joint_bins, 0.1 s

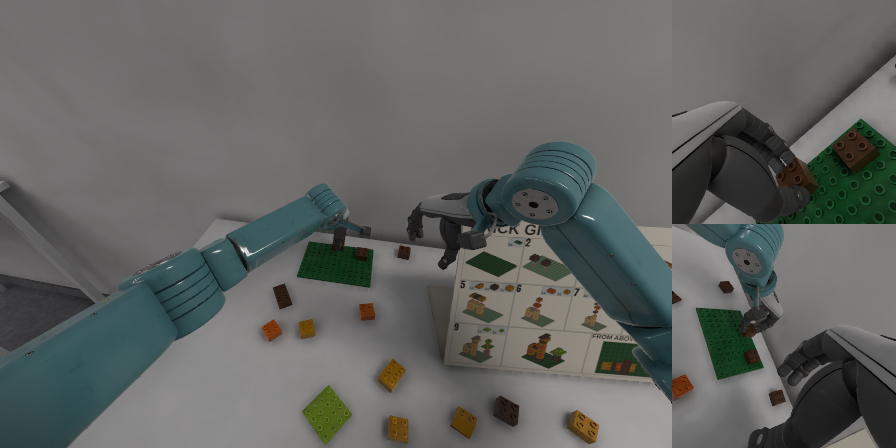R joints 55 35 -35 121 49 -95 28, 488 -153 219, 0 1 -100, 90 44 1, 62, tips 15 8 124, 21 85 126, 4 85 125. L joints 70 0 -66 47 31 -58 42, 658 12 58, 0 0 -100, -99 14 0, 25, tips 15 -26 124, 21 -66 126, 4 -66 125. Torso joints 311. Base. Head 2 42. Camera 151 3 573, 74 3 -67, 4 -100 0

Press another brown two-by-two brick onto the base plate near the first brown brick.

128 128 128 128 128 128 128 163 128 128 128 128 128 128 128 128 128 126 128 127 127 126 133 128 28 128 128 128 128 128 128 128 128 128 128 128 128 128 128 128
